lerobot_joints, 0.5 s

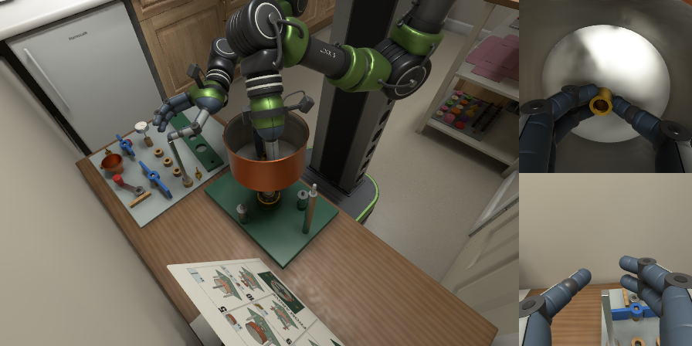R joints -15 -16 109 67 -27 28, 572 -84 1007, 98 -1 -17, -1 -100 0, 31, tips 0 -24 145, 12 23 147, -12 23 147. L joints -25 5 117 -43 -109 -116, 469 120 991, 1 0 -100, 53 85 1, 12, tips 0 13 142, 12 -16 145, -12 -16 145. Torso joints 695. Base. Camera 725 387 1429, -39 -46 -80, -72 70 -4
{"right_j1.pos": -14.5, "right_j2.pos": -15.9, "right_j3.pos": 108.9, "right_j4.pos": 67.2, "right_j5.pos": -27.2, "right_j6.pos": 28.4, "right_grip.pos": 24, "right_thumb_x.pos": 0.0, "right_thumb_y.pos": -24.5, "right_thumb_z.pos": 145.3, "right_index_x.pos": 11.5, "right_index_y.pos": 23.3, "right_index_z.pos": 146.8, "right_middle_x.pos": -11.5, "right_middle_y.pos": 23.5, "right_middle_z.pos": 146.6, "left_j1.pos": -25.0, "left_j2.pos": 5.1, "left_j3.pos": 116.6, "left_j4.pos": -43.1, "left_j5.pos": -109.0, "left_j6.pos": -115.8, "left_grip.pos": 10, "left_thumb_x.pos": 0.0, "left_thumb_y.pos": 13.2, "left_thumb_z.pos": 142.4, "left_index_x.pos": 11.5, "left_index_y.pos": -16.0, "left_index_z.pos": 145.2, "left_middle_x.pos": -11.5, "left_middle_y.pos": -16.2, "left_middle_z.pos": 145.5, "t1.pos": 695.2, "forward.pos": 0.0, "left.pos": 0.0, "turn_left.pos": 0.0}

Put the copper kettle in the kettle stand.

{"right_j1.pos": -14.5, "right_j2.pos": -15.9, "right_j3.pos": 108.9, "right_j4.pos": 67.4, "right_j5.pos": -27.2, "right_j6.pos": 28.2, "right_grip.pos": 24, "right_thumb_x.pos": 0.0, "right_thumb_y.pos": -24.8, "right_thumb_z.pos": 145.3, "right_index_x.pos": 11.5, "right_index_y.pos": 24.4, "right_index_z.pos": 146.2, "right_middle_x.pos": -11.5, "right_middle_y.pos": 23.4, "right_middle_z.pos": 146.7, "left_j1.pos": -25.6, "left_j2.pos": 2.5, "left_j3.pos": 108.1, "left_j4.pos": -40.9, "left_j5.pos": -102.6, "left_j6.pos": -107.6, "left_grip.pos": 0, "left_thumb_x.pos": 0.0, "left_thumb_y.pos": -13.0, "left_thumb_z.pos": 128.3, "left_index_x.pos": 11.5, "left_index_y.pos": 8.3, "left_index_z.pos": 133.9, "left_middle_x.pos": -11.5, "left_middle_y.pos": 9.6, "left_middle_z.pos": 133.3, "t1.pos": 695.5, "forward.pos": 0.0, "left.pos": 0.0, "turn_left.pos": 0.0}
